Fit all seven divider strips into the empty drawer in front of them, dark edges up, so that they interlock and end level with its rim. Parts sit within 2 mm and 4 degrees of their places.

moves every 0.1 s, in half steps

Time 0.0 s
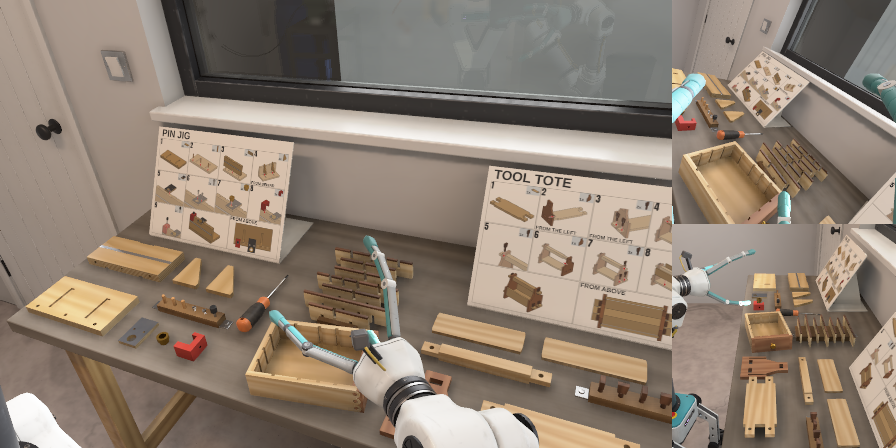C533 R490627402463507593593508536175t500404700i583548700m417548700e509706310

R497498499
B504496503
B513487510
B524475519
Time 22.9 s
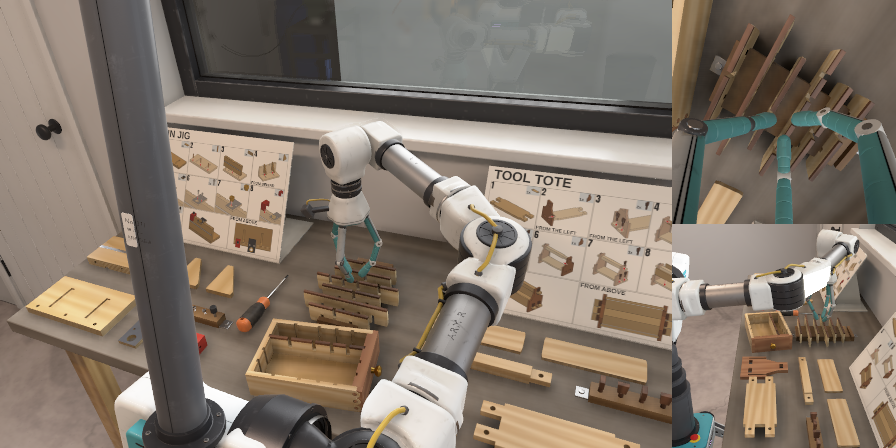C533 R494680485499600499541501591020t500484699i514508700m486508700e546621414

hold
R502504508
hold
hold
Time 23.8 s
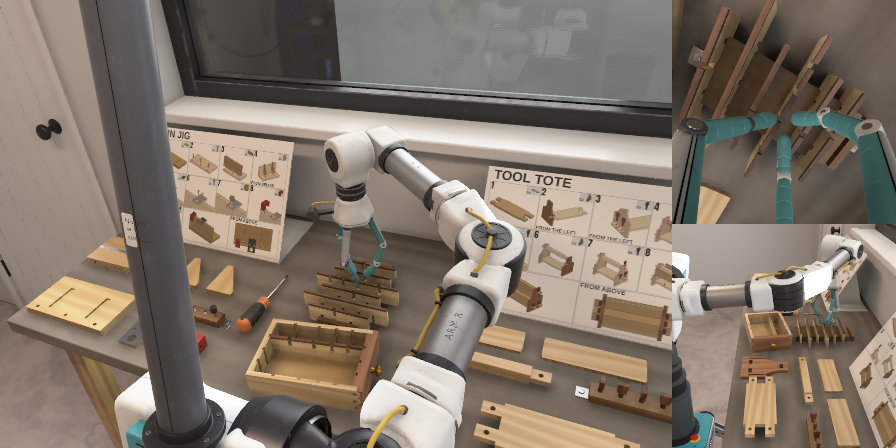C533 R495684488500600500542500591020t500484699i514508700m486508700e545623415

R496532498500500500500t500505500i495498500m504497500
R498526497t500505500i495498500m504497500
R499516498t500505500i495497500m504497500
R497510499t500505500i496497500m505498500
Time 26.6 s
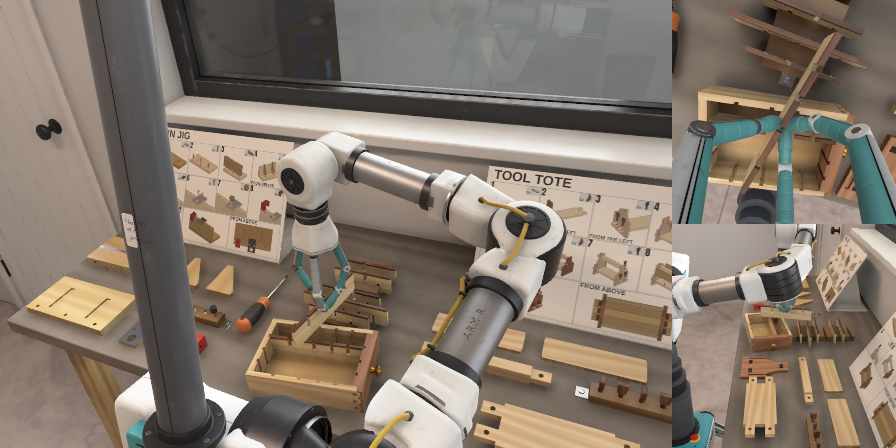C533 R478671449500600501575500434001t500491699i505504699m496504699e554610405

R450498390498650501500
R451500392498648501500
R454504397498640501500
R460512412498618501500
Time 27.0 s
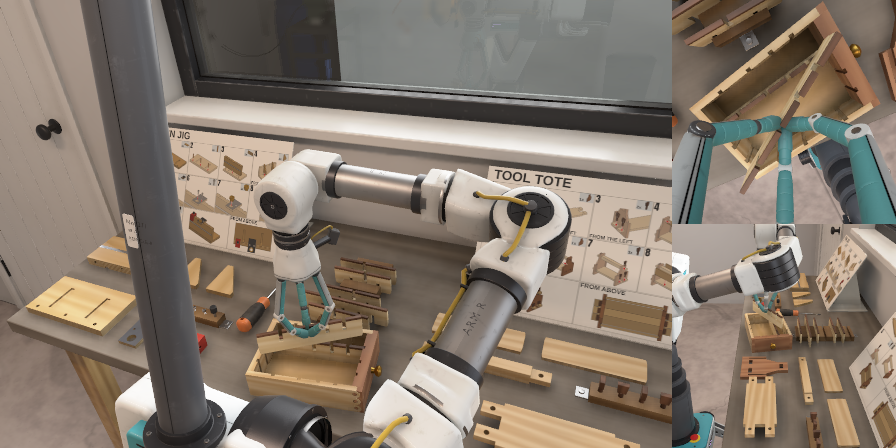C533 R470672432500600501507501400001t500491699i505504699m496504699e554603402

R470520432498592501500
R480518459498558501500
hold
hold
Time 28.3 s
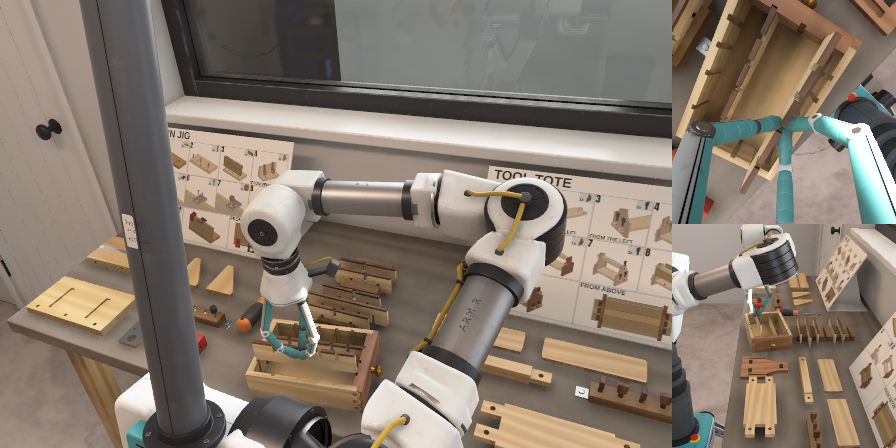C533 R467676426502600503474503404001t500491699i505504699m496504699e552599402

R497512499
R497512499
R499512498
R499512498
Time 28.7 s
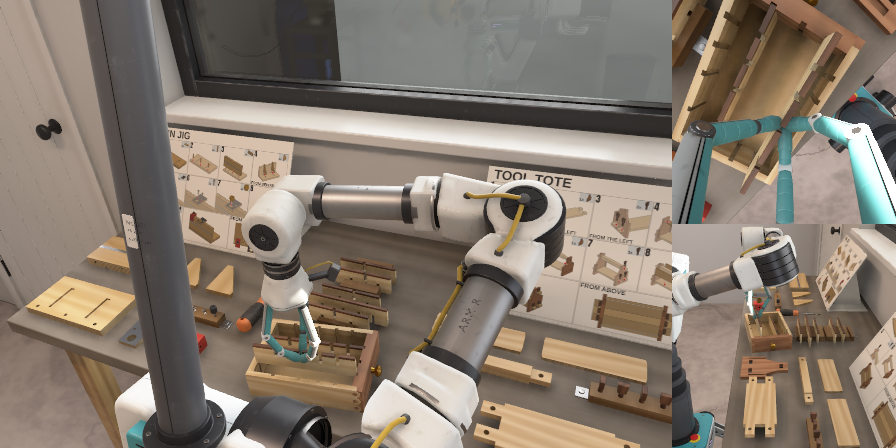C533 R468678426502600503474503404001t500491699i505504699m496504699e552600402

R497510499
R497510499
hold
hold
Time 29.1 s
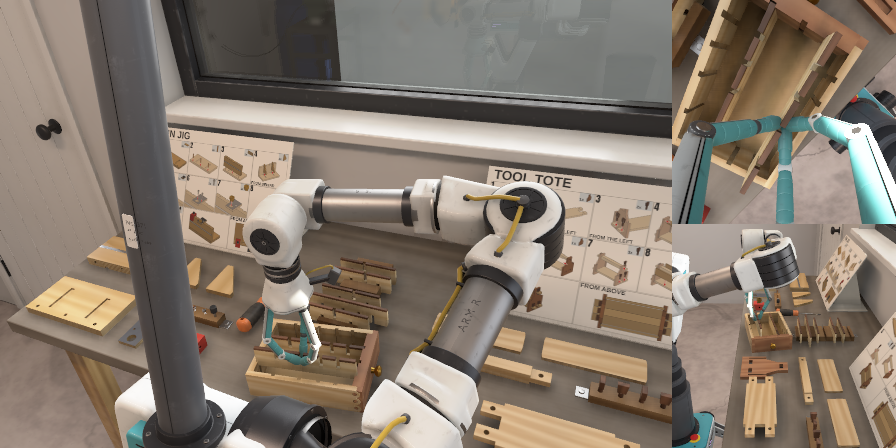C533 R468680426502600503474503404001t500491699i505504699m496504699e552601403

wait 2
R497504499
R497508499
R497514499
R497518499
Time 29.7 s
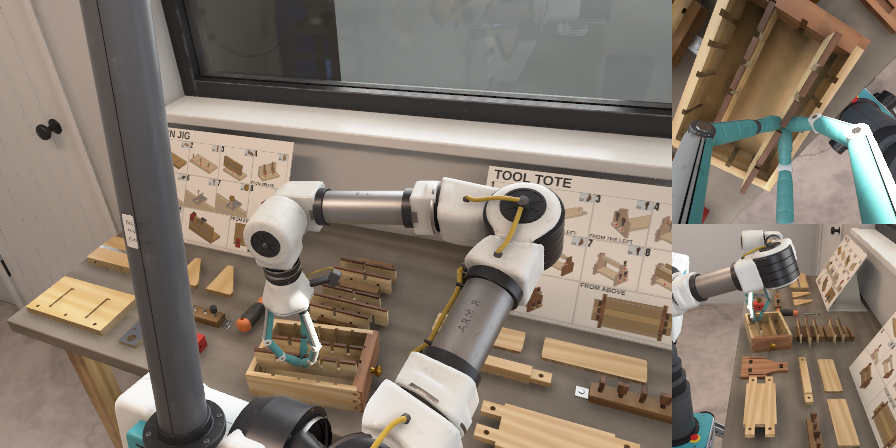C533 R468681426502600503474503404001t500491699i505504699m496504699e553602403

R497522499
R497524499e503506501
R497524499e499508503
R496522498
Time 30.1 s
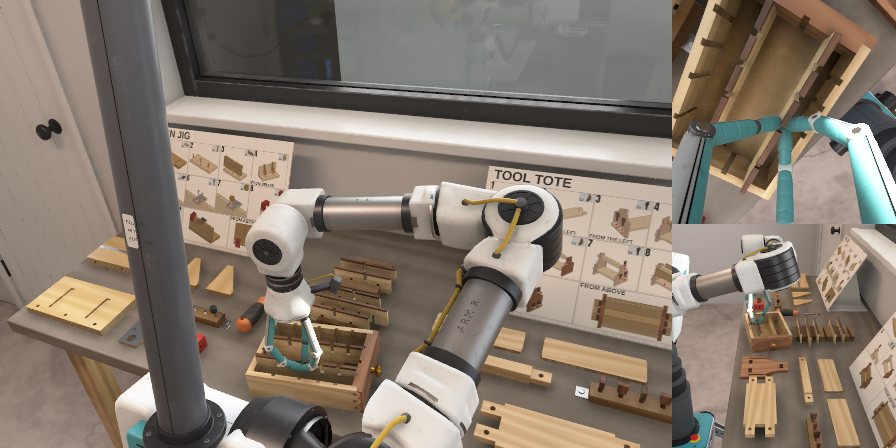C533 R468685426502600503474503404001t500491699i505504699m496504699e552603404

R496520498
R497518499t500509497i490494496m509494496
R497512499t500503499i497498499m503498499
Rt500499500i501500500m499500500
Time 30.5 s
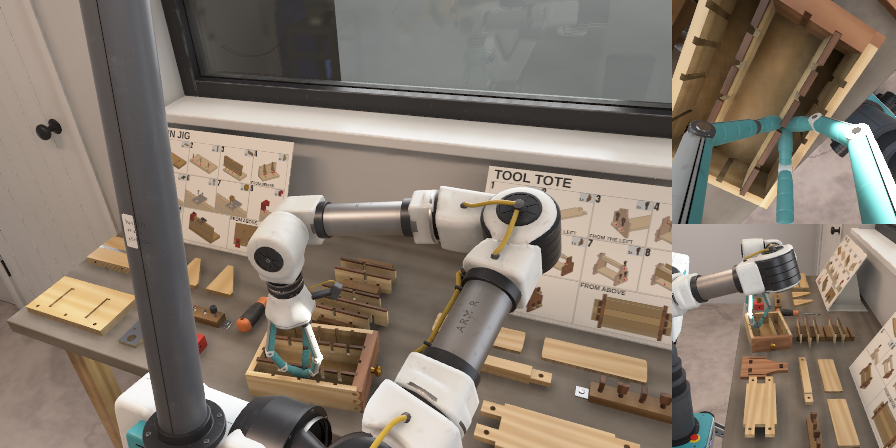C533 R468688426502600503474503404002t500491699i505504699m496504699e552604404

Rt500499500i501500500m499500500
Rt500498500i502501500m498501500
Rt500498500m498501500
Rt500496500i505503500m494503500
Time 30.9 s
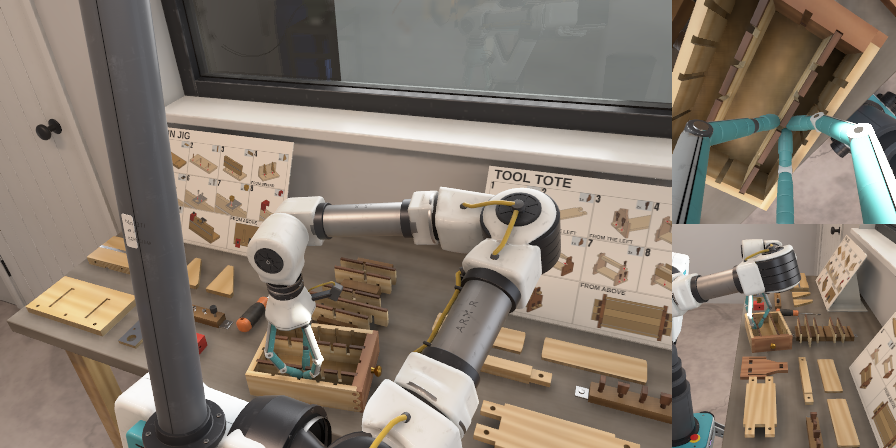C533 R467688426502600503474503404007t500488700i507505699m494506699e552604404

Ri505502500m495502500
Rt500499500m496501500
Rm498500500
Ri501500500
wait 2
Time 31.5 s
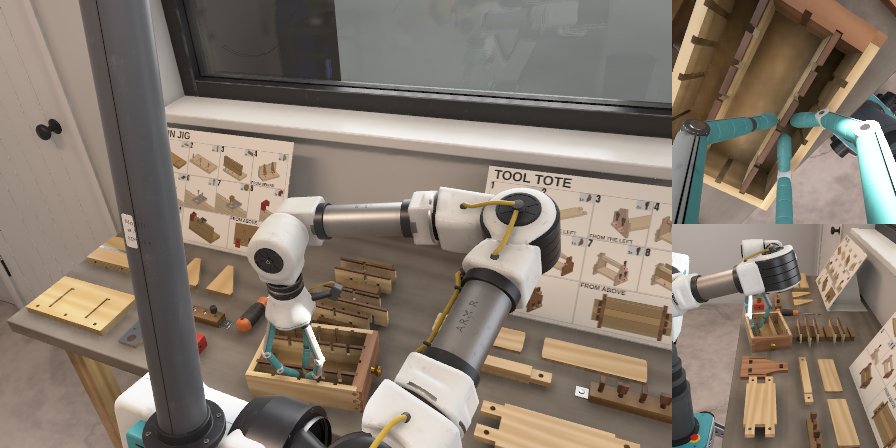C533 R467688426502600503474503404016t500486700i512507700m488507699e552604404

R497480499t500498500i502501500m498501500
R499460503
R506442525500504500500
R516438553500506500500
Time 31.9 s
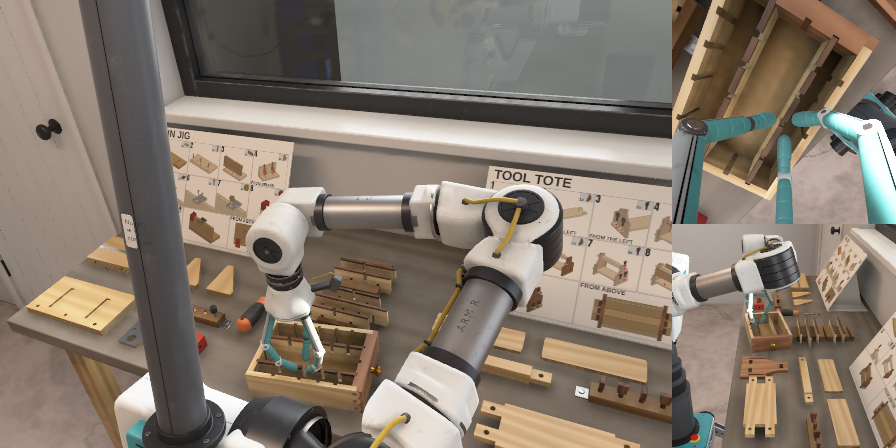C533 R468683427502600503473503404020t500484700i514508700m486509699e552603403

R527452587498510501500
R536472609498512501500
R540486623497514502500
R542496627497516502500
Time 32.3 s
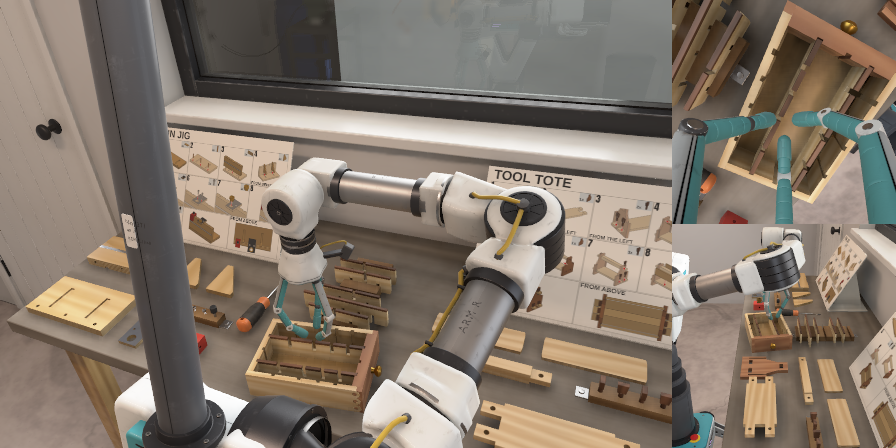C533 R474678444501600501467501406020t500484700i514508700m486509699e553603403

R542502627498516501500
R539508619498514501500
R533516597499512498500
R523522573e484514517
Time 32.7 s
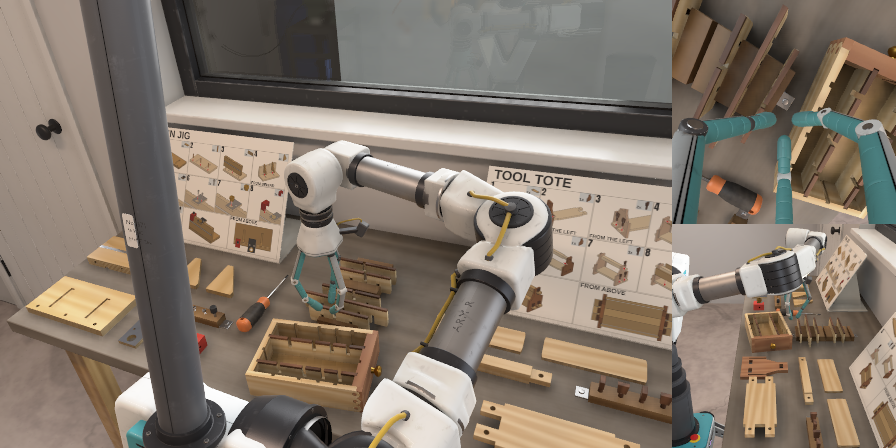C533 R480680461500600499460499408020t500484700i514508700m486509699e551607407

R513520541502506499500
hold
hold
hold
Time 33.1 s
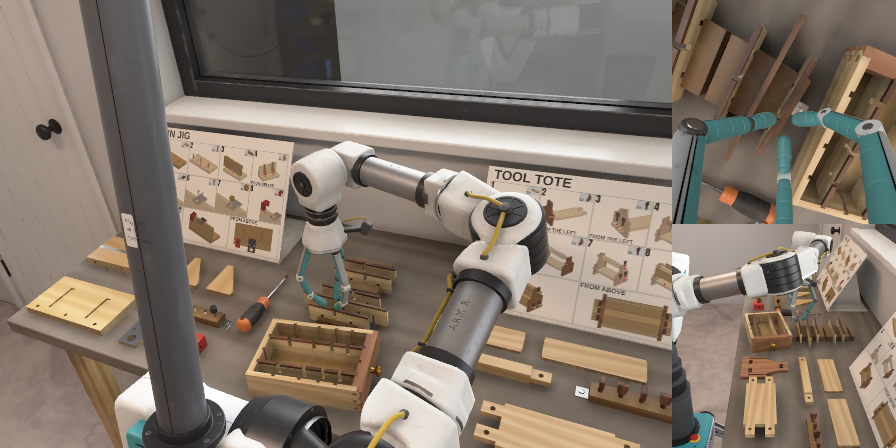C533 R481682465500600500458500409020t500484700i514508700m486509699e550608408

R497500499
hold
R497500499
R497508499
R496520498
R496530498
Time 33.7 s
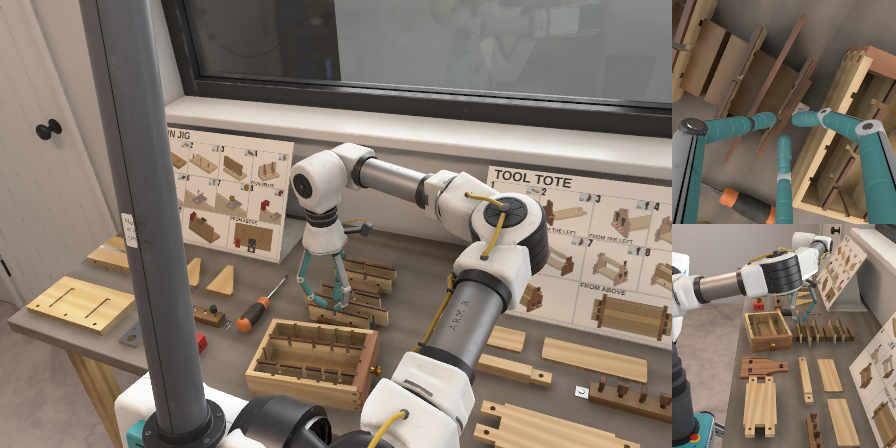C533 R481683465500600500458500409020t500484700i514508700m486509699e550608408

R496534498t500504500i498498500m502498500
R497532499t500506500i496497500m504497500
R497526499t500506500i496497500
R497518499t500506500i495498500m504498500
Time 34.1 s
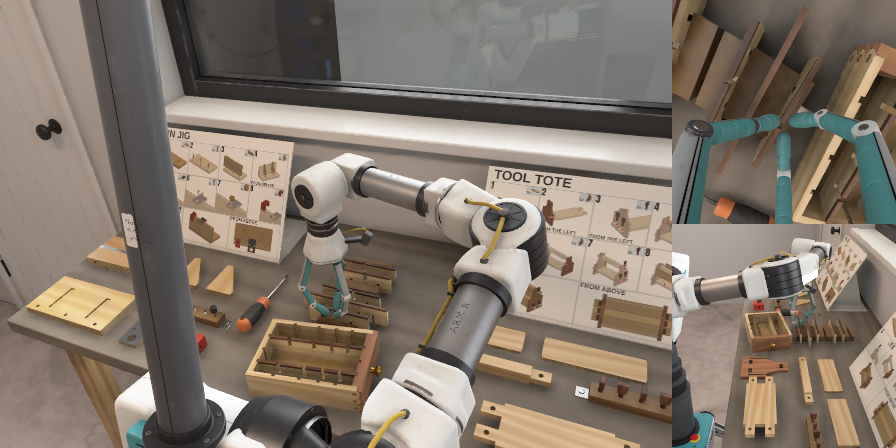C533 R481688465500600500458500409013t500488700i511506700m489506699e550611409

R497510499t500506500i495498500m504498500
Rt500501500i495497500m504497500
Rt500500499i501499500m504497500
Rm505496500
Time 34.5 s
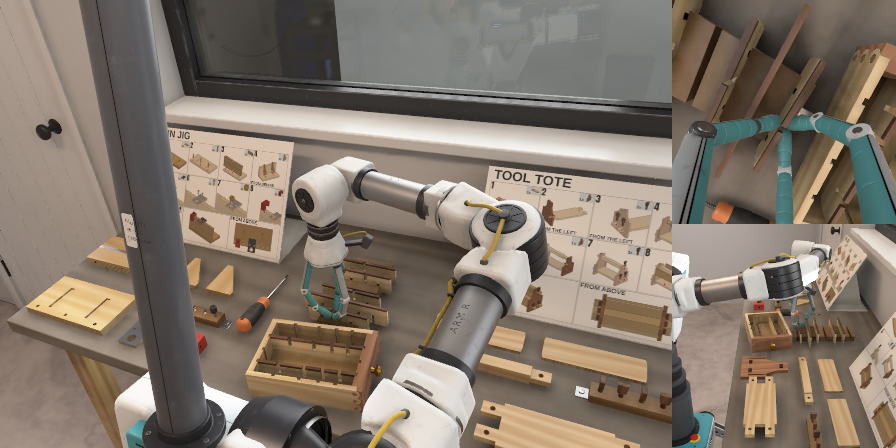C533 R481690465500600500458500409006t500490700i507505700m493505700e550612409

Rm505496499
Rt500507498i493495497m505496497
Rt500511496i487492495m509494494
Rt500514495i484491494m512491493
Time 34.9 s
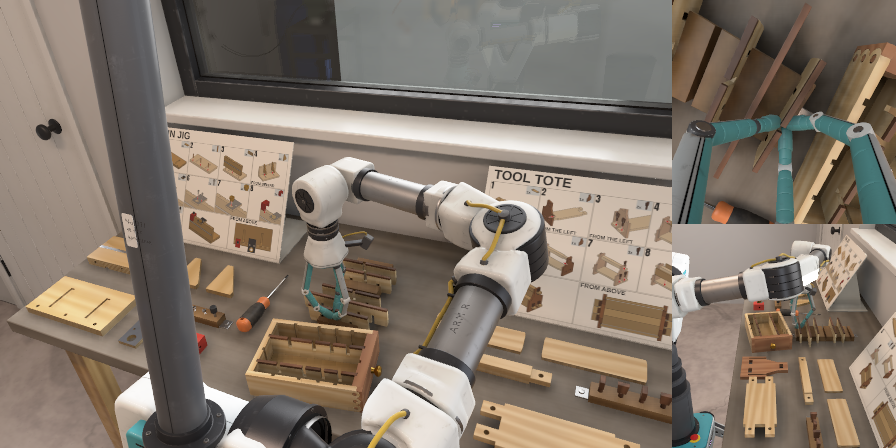C533 R481690465500600500458500409002t500490700i506504699m496504699e550612409

R497496499i487491495
R497492499
R497478499t500512496i487491494m511492495
R496458498
